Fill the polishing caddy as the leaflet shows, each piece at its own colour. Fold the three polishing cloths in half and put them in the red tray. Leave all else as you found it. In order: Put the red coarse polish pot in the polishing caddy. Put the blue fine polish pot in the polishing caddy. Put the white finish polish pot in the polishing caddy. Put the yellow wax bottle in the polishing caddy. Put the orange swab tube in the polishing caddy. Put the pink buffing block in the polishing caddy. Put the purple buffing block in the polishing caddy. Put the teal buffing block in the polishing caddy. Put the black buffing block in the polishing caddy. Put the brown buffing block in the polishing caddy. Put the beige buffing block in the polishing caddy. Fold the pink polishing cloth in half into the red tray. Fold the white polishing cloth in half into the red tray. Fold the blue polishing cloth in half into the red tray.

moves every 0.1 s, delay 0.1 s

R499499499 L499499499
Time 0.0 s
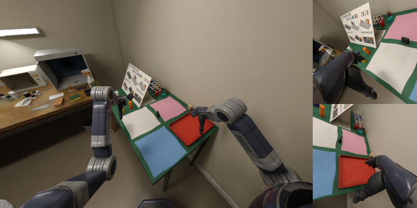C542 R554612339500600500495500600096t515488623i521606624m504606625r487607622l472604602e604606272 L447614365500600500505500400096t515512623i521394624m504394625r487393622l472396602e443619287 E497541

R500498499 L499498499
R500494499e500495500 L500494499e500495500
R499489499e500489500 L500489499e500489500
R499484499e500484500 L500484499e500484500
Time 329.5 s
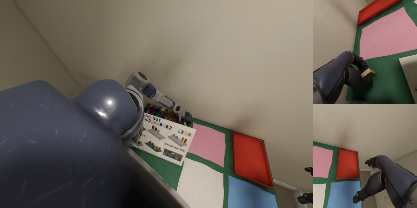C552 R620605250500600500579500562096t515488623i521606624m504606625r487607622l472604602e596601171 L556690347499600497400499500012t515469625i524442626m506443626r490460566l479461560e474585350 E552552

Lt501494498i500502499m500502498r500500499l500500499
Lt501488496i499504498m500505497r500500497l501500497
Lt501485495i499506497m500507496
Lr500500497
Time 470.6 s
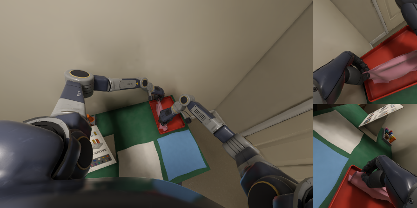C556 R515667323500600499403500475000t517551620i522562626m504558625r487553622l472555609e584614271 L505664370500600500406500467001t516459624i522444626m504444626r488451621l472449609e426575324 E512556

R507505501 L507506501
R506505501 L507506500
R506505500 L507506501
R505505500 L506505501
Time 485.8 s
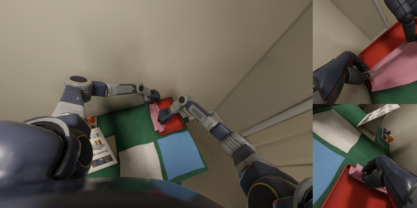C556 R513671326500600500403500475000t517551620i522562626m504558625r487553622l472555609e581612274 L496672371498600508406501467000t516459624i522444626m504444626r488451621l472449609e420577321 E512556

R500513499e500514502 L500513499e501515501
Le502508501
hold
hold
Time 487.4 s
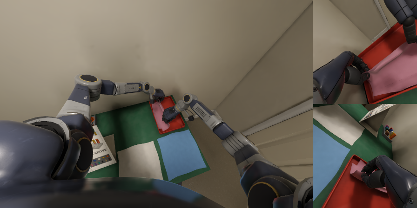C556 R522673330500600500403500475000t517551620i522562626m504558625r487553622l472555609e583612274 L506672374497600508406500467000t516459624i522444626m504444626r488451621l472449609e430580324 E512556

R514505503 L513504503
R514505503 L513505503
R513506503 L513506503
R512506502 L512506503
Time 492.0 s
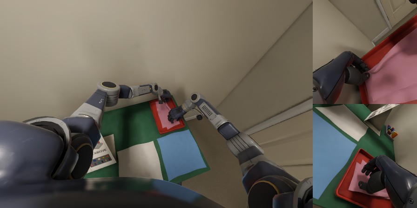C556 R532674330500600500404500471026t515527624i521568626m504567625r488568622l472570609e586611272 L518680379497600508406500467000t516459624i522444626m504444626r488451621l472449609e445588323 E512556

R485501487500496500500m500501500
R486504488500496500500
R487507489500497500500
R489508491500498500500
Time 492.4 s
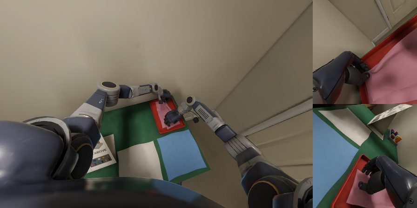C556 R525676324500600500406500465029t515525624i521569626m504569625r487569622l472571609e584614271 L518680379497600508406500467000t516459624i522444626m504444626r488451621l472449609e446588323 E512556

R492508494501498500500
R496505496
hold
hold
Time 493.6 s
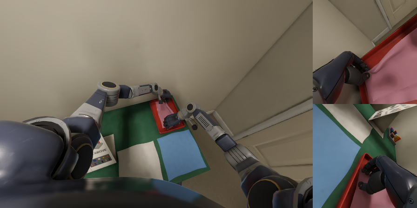C556 R525681324496599511405500470029t515525624i521569626m504569625r487569622l472571609e584618262 L518680379497600508406500467000t516459624i522444626m504444626r488451621l472449609e446588323 E512556

hold
hold
hold
R500502500
R500504500
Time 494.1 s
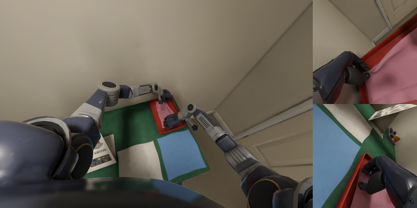C556 R525682324495599511405499470029t515525624i521569626m504569625r487569622l472571609e584619262 L518680379497600508406500467000t516459624i522444626m504444626r488451621l472449609e446588323 E512556

R500504500
R500503499
R500502499
hold
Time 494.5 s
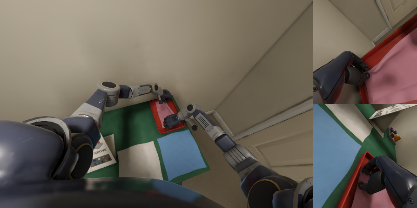C556 R525683324495599511405499470029t515525624i521568626m504569625r487569622l472571609e584619262 L518680379497600508406500467000t516459624i522444626m504444626r488451621l472449609e446588323 E512556

R500501499
hold
R500502499t501500500
Rt501501500i500499500r500497500l500497500
R501501499t501511498i500494499m500497499r500494500l500494500
R502501500t502522494i499488497m500494498
R503502500t504534486i499482494m500490496l500496500
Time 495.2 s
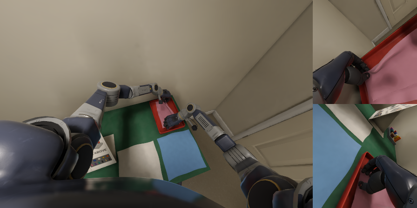C556 R525684324495599511405499470015t515534623i521563624m504566624r487564622l472566609e584619262 L518680379497600508406500467000t516459624i522444626m504444626r488451621l472449609e446588323 E512556

R503501500t504532484i499482493m500490496r500497500l500497500
R503500500t503521489m500492498r500497500l500496500
R503500500t503515492i500487495r500497500
R503500499t503516492i500486495m501495499r500497500l500497500
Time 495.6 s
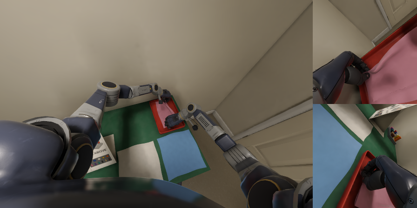C556 R527684325495599511405499470000t517551617i521557623m504558622r488560622l472562609e584619262 L518680379497600508406500467000t516459624i522444626m504444626r488451621l472449609e446588323 E512556

R503501500t503517491i499484494m501494499r500496500l500497500
R503502500i498483493m500494498r500496500l500497500
R503502500t503518489i499482493m500493498l500497500
Rt503519489m500493498r500497500l500497500
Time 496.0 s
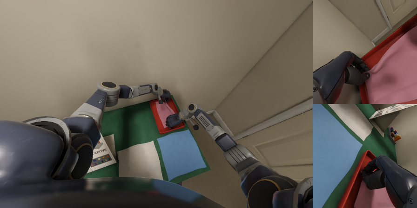C556 R528684325495599511405499469000t516551618i519558624m504556623r488556622l472559609e584619263 L518680379497600508406500467000t516459624i522444626m504444626r488451621l472449609e446588323 E512556

Ri500481493 L500499499
R501503499500500499500t503520488m501492497r500498500l500498500
Rt502519489r500498500l500498500
Rt503517491i501483493m500494498
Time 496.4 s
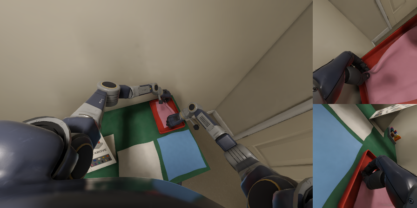C556 R528684325495599511405499470000t516551618i518557624m504555623r487554622l472556609e584618263 L518680379497600508406500467000t516459624i522444626m504444626r488451621l472449609e446588323 E512556

Rt503515493i502484494m500495498
Rt503513494i502485494l500499500
Rt502511495i501486495m500496498r500499500
R500503498t502509497i501488496
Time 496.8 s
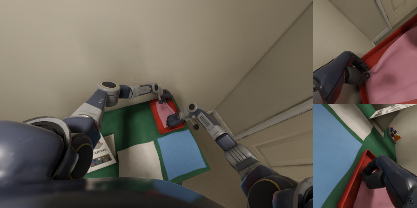C556 R528684325495599511405499470000t516550619i520557625m504555624r487553622l472554609e584618263 L518680379497600508406500467000t516459624i522444626m504444626r488451621l472449609e446588323 E512556

Rt502508497m500496499
R501502498l500499500
Rt502509496i499488496r500499500
R500501498
R500500498l500499500
R500499498m500496499r500499500
R500496499
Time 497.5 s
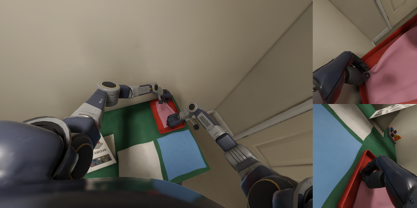C556 R528683325496599511405499470000t516549620i521556626m504553624r487551622l472553609e584618262 L518680379497600508406500467000t516459624i522444626m504444626r488451621l472449609e446588323 E512556

R500494499
R500492499t501503499i499491497m501500500r500499500l500499500
R499491499t501506498i499490496m501499499
R499492499t502508497i499488496m500498499
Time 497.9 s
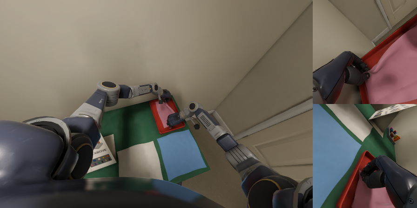C556 R528681325496599511405499470000t515549620i521556626m504552624r487550622l472552609e585618262 L518680379497600508406500467000t516459624i522444626m504444626r488451621l472449609e445588323 E512556

R500495499t502510495i499487495
R500498499r500501500l500501500
Rt502510496m501497499
Rt502509496m501498499
R501499499502500498500t501502499i500492497m500500499r500503500l500503500
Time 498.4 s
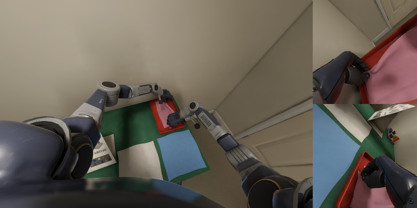C556 R528679325496599511405499470000t515550620i520556626m504552624r487550622l472553609e585618262 L518680379497600508406500467000t516459624i522444626m504444626r488451621l472449609e445588323 E512556

R502499499504501497500t500490502i501500499m500505500r500507500l500506500
R501500498504501497500t499483503i501505500m500508501r500508500l500507500
R501500498504501497500t499483503i501506501m500508502r500508500l500507500
R501500498504501497500t500487502i500507501m500507501r500507500l500507500
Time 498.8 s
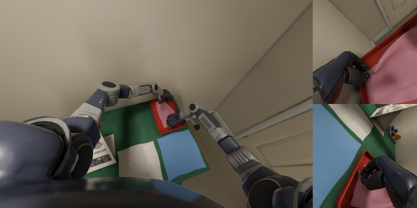C556 R529679325500599516405505471004t515539623i521558625m504558625r487557622l472559609e585619260 L518680379497600508406500467000t516459624i522444626m504444626r488451621l472449609e445588323 E512556

R500500498504500497500t500492501i500506500m500506500r500507500l500507500
R500500499504500497500l500506500
R500501499503501497500t500496500i500504499m500504500r500504500l500505500
R500503498502501497500
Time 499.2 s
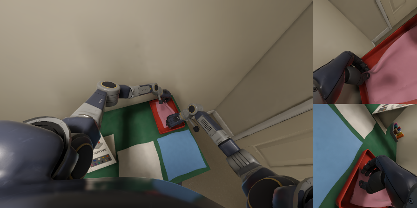C556 R529679325505597522405511472021t515529624i522565626m504564625r487565622l472567609e586620257 L518680379497600508406500467000t516459624i522444626m504444626r488451621l472449609e446588323 E512556

R500504498502500498500t500499500i499501499
Ri499500500
hold
hold
R500500499
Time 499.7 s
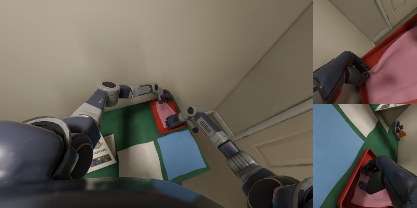C556 R529681325507597524405513473024t515527624i521567625m504566625r487567622l472569609e585620256 L518680379497600508406500467000t516459624i522444626m504444626r488451621l472449609e446588323 E512556

R500502500
R500504500
R500503499
R500502499
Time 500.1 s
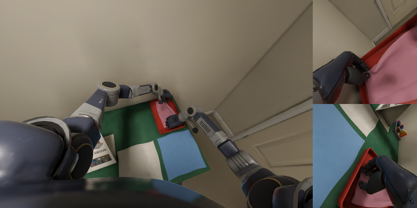C556 R530682325507597524405513472024t515527624i521567625m504566625r487567622l472569609e585620256 L518680379497600508406500467000t516459624i522444626m504444626r488451621l472449609e446588323 E512556

hold
R500501500
hold
R499500499
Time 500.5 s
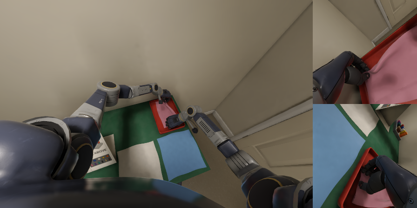C556 R530683325507597524405513473024t515527624i521567625m504566625r487567622l472569609e585620257 L518680379497600508406500467000t516459624i522444626m504444626r488451621l472449609e446588323 E512556

R498501499
R496501498i501500500
R495500498
R494500498
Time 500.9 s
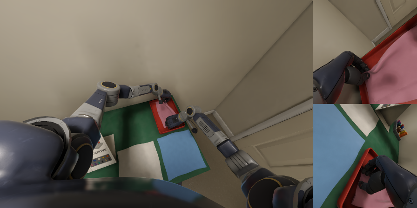C556 R528683325507597524405513473023t515527624i521565625m504566625r487567622l472569609e584621257 L518680379497600508406500467000t516459624i522444626m504444626r488451621l472449609e445588323 E512556

R493501498i500502501
R493501498i500503501
R493501498
R492502497i500505501
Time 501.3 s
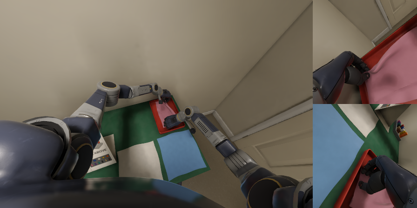C556 R526683325507597524405513473023t515527624i521563625m504566625r487567622l472569609e584621257 L518680379497600508406500467000t516459624i522444626m504444626r488451621l472449609e446588323 E512556

R491502497i500506501
R491502497i500507502
R491502497i500508502
R491502497i500509502
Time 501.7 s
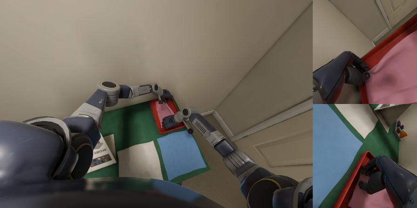C556 R523683324507597524405513473022t515527624i521563624m504566625r487567622l472569609e583621258 L518680379497600508406500467000t516459624i522444626m504444626r488451621l472449609e446588323 E512556

R491502497
R493502498i501510502
R496502498i501510502
hold
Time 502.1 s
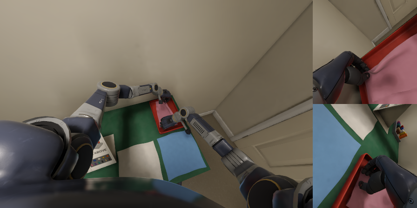C556 R519683324507597524405513473023t515527624i521564625m504566625r487567622l472569609e581621259 L518680379497600508406500467000t516459624i522444626m504444626r488451621l472449609e446588323 E512556

Ri501510502
R499503498i501511502
R499503498502500500500
R500503497505500501500
R500503496508500502500i501512503
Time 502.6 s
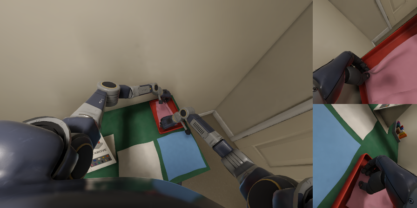C556 R519683324506596527405513473023t515527624i521565625m504566625r487567622l472569609e581622256 L518680379497600508406500467000t516459624i522444626m504444626r488451621l472449609e446588323 E512556

R500503495510500503500
R500503496510500503500
R499504496510500502500
R499505496510500502500
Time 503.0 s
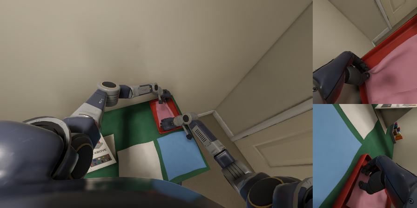C556 R519682324502592539404512475024t515527624i521566626m504566625r487567622l472569609e580625248 L518680379497600508406500467000t516459624i522444626m504444626r488451621l472449609e445588323 E512556

R500505496509500502500
R500505497508500502500t500498500i501514501m500502500r500502500l500502500
R499504498505500501500
Ri501515501m500502500r500502500
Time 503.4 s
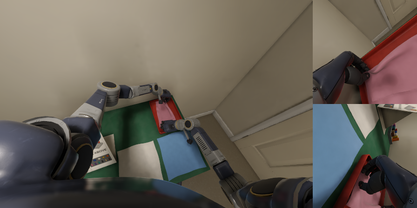C556 R520682323498586552403512477027t514526624i521569626m504568625r487568622l472570609e575629236 L518680379497600508406500467000t516459624i522444626m504444626r488451621l472449609e446588324 E512556

R499503498
R499503498t501497500i501514500m500503500r500503500l500503500
hold
R498503498t500496500i501513500m500504500r500504500l500504500
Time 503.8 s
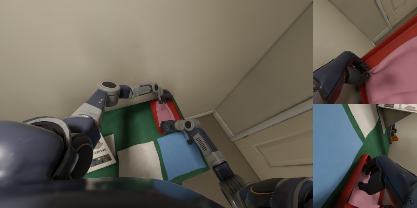C556 R519682323498586552403512477032t515524624i521573625m504570625r487570622l472572609e575629236 L518680379497600508406500467000t516459624i522444626m504444626r488451621l472449609e446588323 E512556

hold
Rt500496500i501511500m500504500r500504500l500504500
R499503498
Rt500496500i502511500m500504500r500504500l500504500
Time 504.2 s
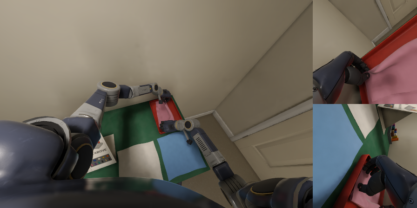C556 R519682323498586552403512477041t515520624i520578625m504574625r487574622l472576609e575629236 L518680379497600508406500467000t516459624i522444626m504444626r488451621l472449609e446588323 E512556

R498502498
Rt500496500i502510500m500504500r500504500l500504500
hold
R499503499t500495500i502509500m500504500r500504500l500504500
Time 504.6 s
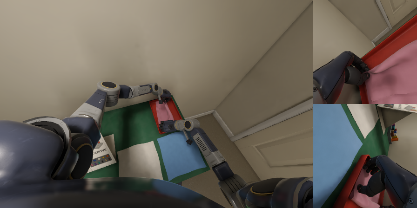C556 R519682323498586552403511477050t515516624i521583625m504579625r487579622l472581609e574629236 L518680379497600508406500467000t516459624i522444626m504444626r488451621l472449609e446588323 E512556

hold
R499503498t500495500i502509500m500504500r500504500l500504500
hold
R498503498
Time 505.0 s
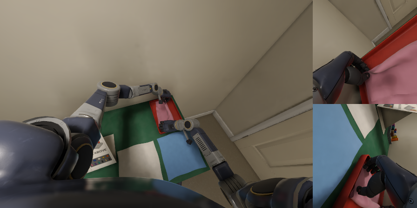C556 R519682323498586552403511477057t515511624i521585625m504582625r487583622l472585609e574629236 L518680379497600508406500467000t516459624i522444626m504444626r488451621l472449609e446588323 E512556

hold
Rt500498500i502509500m500503500r500503500l500502500
hold
Rm500502500r500502500
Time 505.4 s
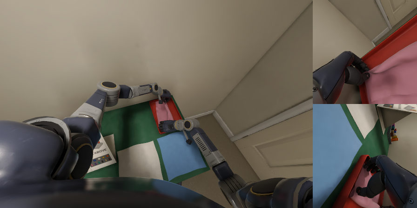C556 R518682323498586552403511477063t515509624i521588625m504586625r487586622l472588609e574629236 L518680379497600508406500467000t516459624i522444626m504444626r488451621l472449609e446588323 E512556

Ri503507500
R499503498t500497500i503508500m500502500r500502500l500502500
hold
R498503498
hold
Ri502505499
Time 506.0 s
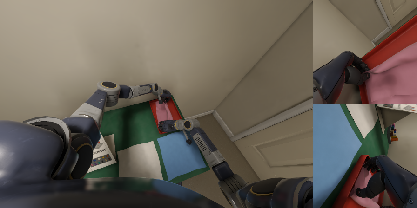C556 R518682323498586552403511477068t515506624i521590626m504587625r487588622l472589609e574629236 L518680379497600508406500467000t516459624i522444626m504444626r488451621l472449609e446588323 E512556

Ri502504499
hold
Ri502503500
R500503498i502502500
Ri502501500
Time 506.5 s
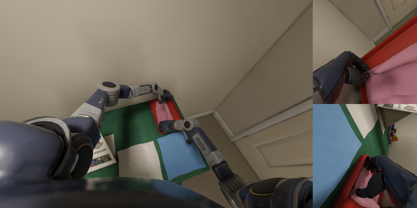C556 R518682323498586552403511477068t514506624i521590625m504587625r487588622l472588609e574629236 L518680379497600508406500467000t516459624i522444626m504444626r488451621l472449609e446588323 E512556

hold
Ri502500500 L500499499
L502499500t501487495i499509497m500504498r500497500l500498500
L504499500t500500499i499500499m500498499r500491500l500494500
Ri502499501 L504499500t499507500i499496499m500496499r500492500l500491500
L504499500t499507500m500496500r500492500
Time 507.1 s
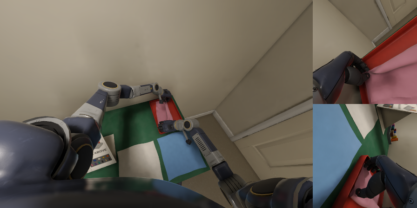C556 R518682323498586552403511477068t514506624i521590625m504587625r487588622l472588609e574629236 L519680379497600508406500467003t516461624i521443626m504443625r488446621l472445609e447588323 E512556

Ri501499501 L505498501t499510500i500494499m500494500r500493500l500493500
Ri501499500 L505496501i500495500r500493500l501493500
Ri501499500 L504494500t500504500
L503493499i500497500m500498500r500497500l500496500
